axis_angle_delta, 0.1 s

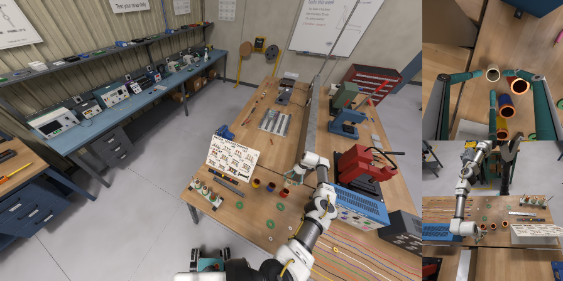R 582 -647 103, 0 1 -100, -77 64 1, 56, tips 0 -34 199, 29 17 199, -30 17 199. Base. Camera 57 -15 1136, 68 -1 -73, -2 -100 -1

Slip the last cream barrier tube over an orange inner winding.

position: 0.0 -0.3 -0.2; rotation: -0.95 -0.29 -0.14 0.5; gripper: 5.6; thumb: 0.0 0.0 0.0; index: 0.0 0.0 0.0; middle: 0.0 0.0 0.0
base: 0.0 0.0 0.0
